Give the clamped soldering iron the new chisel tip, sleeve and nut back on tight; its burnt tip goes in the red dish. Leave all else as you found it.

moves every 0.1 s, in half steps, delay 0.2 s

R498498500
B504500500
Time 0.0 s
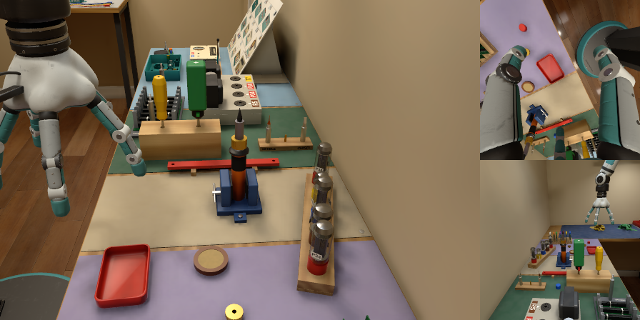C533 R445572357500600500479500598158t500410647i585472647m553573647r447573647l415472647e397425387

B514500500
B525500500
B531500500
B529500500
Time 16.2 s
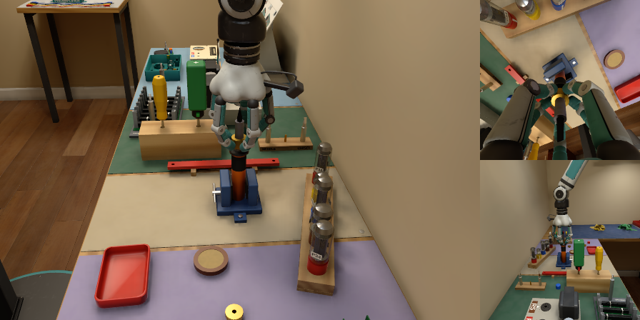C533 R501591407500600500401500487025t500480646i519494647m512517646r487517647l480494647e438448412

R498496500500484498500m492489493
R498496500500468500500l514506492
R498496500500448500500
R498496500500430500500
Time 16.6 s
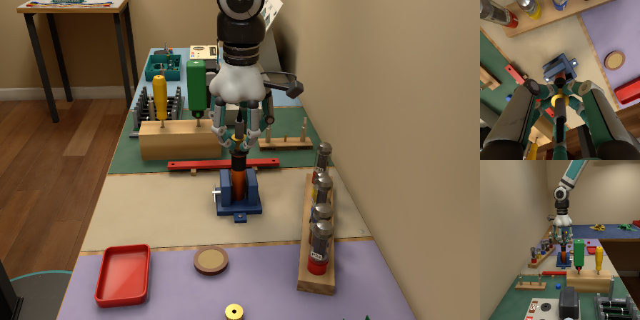C533 R501591407500600500402500483024t500481646i518494646m512516646r488517646l481493646e438448412

R498496500500412500500
R498496500500398500500t500510495i485505492m491488492r509487492l515506491
R498496500500392500500t500512494i483505490m489486490r510485490l517507490
R498496500500390498500t500513493i481506489m488484489r511483489l519508488
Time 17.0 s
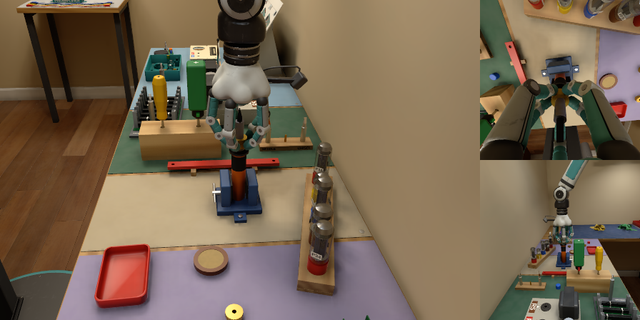C533 R501591407500600500421500438024t500481646i518494646m512516646r488517646l481494646e438448412

R498496500500390498500t500514492i480506488m488483488r512482488l520508487
R498496500500390500500
R498496500500390500500i481506488
R498496500500390500500
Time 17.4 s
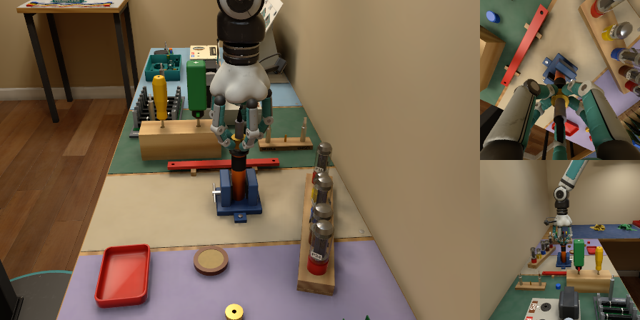C533 R501591407500600500489500401023t500481646i518494646m511516645r488516646l481494646e438448412

R498496498500390500500
R498496498500390500500
R498496498500390500500
R498496500500390500500
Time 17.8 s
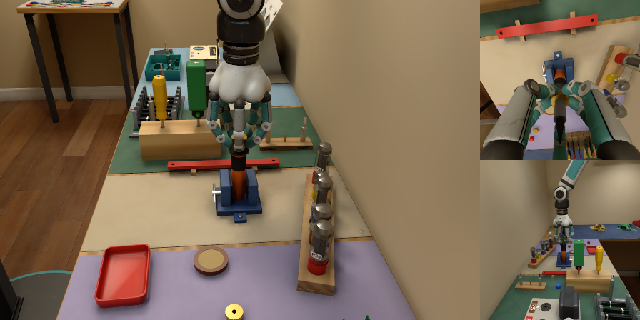C533 R501591407500600500564500423023t500481646i518494646m511516645r488516646l481494646e438448412

R500496500500390500500
R500496500500390500500
R500496500500390500500
R500496500500390500500
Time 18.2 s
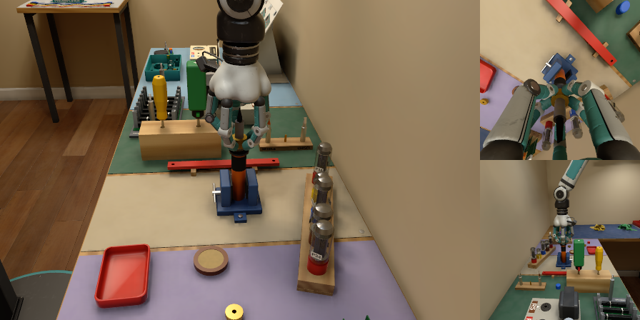C533 R501591407500600500600500493023t500481646i518494646m511516645r488516646l481494646e438448412

R500496500502390500500
R500496500502390500500
R500496500500390500500
R500496500500390498500
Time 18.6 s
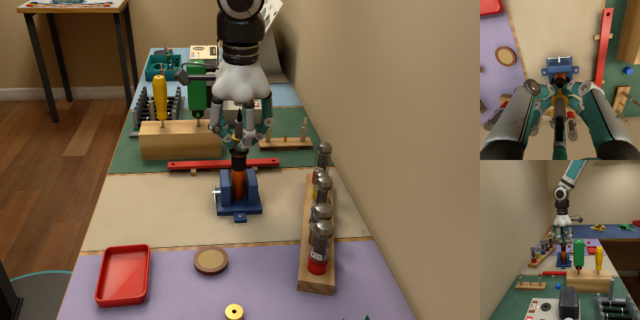C533 R501591407500600500574500567023t500481646i518494646m511516645r488516646l481494646e438448412

R500496500500390498500
R500496500500390500500
R500496502500390500500
R498496502500390500500
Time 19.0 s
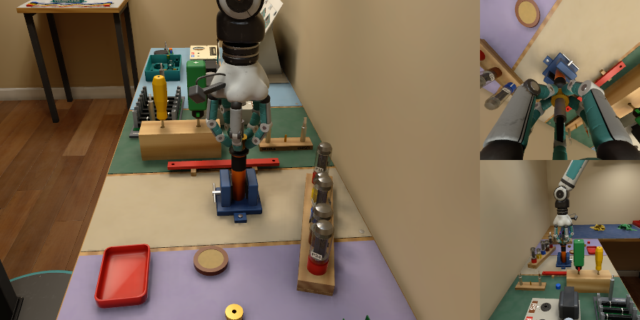C533 R501591407500600500503500600023t500481646i518494646m512516645r488516646l481494646e438448412

R498496502500390500500
R498496502500392500500
R498496500500410500500
R498496500500436500500
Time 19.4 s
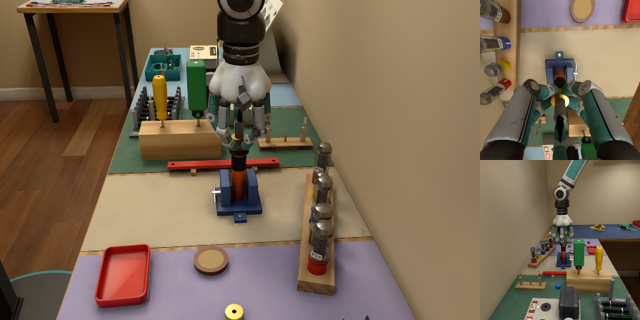C533 R501590407500600500430500571023t500481646i518494646m512516645r488516646l481494646e438448412

R498496502500466500500
R498496502500488500500t500509495i487505492m491490493r508488492l513507492
Rt500510495i486506492m491489493l514508492
Rt500512494i483506490m489487491r510485490l517508490
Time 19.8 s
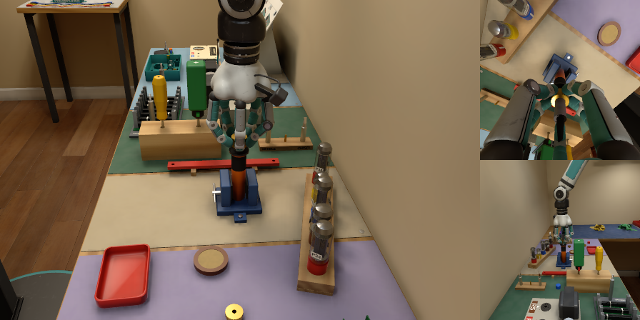C533 R501590407500600500405500530023t500481646i518494646m512516645r488516646l481494646e438448412

Rt500509495i486505492m491489493r508488493l514506492
Rt500503499i495502498m497496498r503496498l505502498
Rt500499500i501500500m501500500r499500500l500499500
Rl499500500
Rt500499499i500500499m500501499r499500499l499500499
Ri500500499m500501499r500501499
Rt500498500i502499500m501502500r499502500l498499500
Rt500498500i502499499m501502500
R498498500500504498500
R498498498500526498500i501500500l498500500
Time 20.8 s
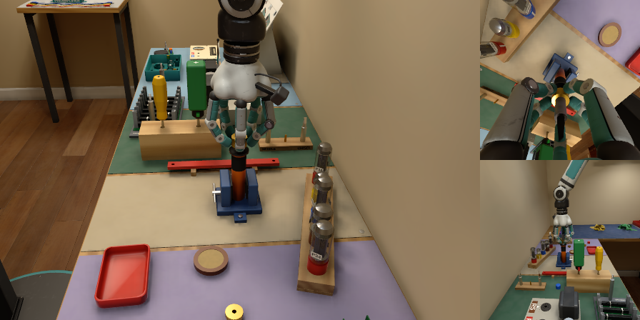C533 R501590407500600500404500529029t500478646i522493646m514518646r487518646l479494646e438448412

R498498498500554500500t500499500r499501500l498499500
R498498500500582500500t500499501i501500501m500501501
R498498500500600500500t500498501
R498498500500608500500m501501501r499501501
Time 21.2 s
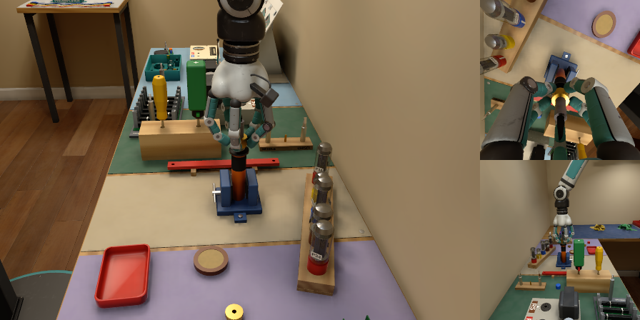C533 R501590407500600500416500554032t500476646i523493646m514520646r486519646l477493646e438448412

R498498500500610500500i501500500
R498498500500608500500
R498498498500608500500
R498498498500610500500
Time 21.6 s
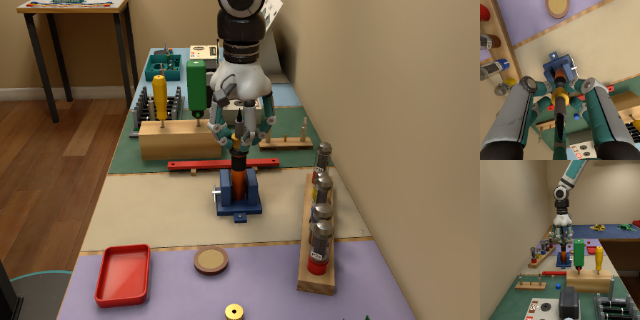C533 R501590407500600500478500598035t500475647i524492646m515521647r485521647l476492646e438448412

R498500500500610500500
R498498500500610500500
R498498500500610500500
R498498500500610498500
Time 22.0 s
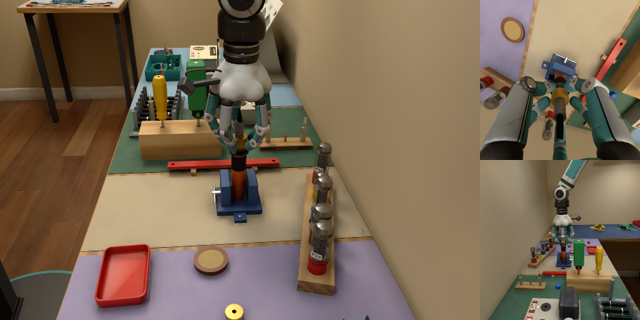C533 R501590407500600500555500584035t500474647i524492646m515521647r485521647l476492646e438448412

R498498500500608498500
R498498500500608500500
R498498500500610500500
R498498498500610500500
